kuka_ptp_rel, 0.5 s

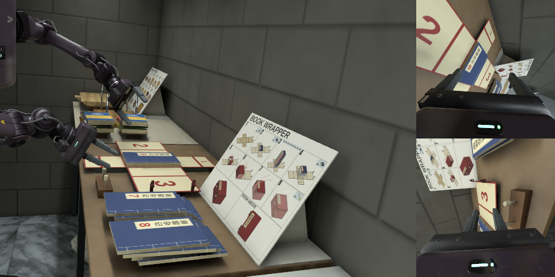R joints 20 56 -73 126 32 -43 -49, 472 -104 105, 84 26 -47, -45 -14 -88, 32. L joints 100 96 -121 123 -18 0 -15, 498 280 179, 68 -46 -57, 48 -32 82, 110. Torso joints 742. Base. Camera 650 -1186 457, 9 97 -24, 99 -6 11

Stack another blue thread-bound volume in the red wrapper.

R: PTP_REL {A1 -2.06, A2 21.38, A3 4.96, A4 -0.98, A5 -8.54, A6 17.08, A7 18.26}
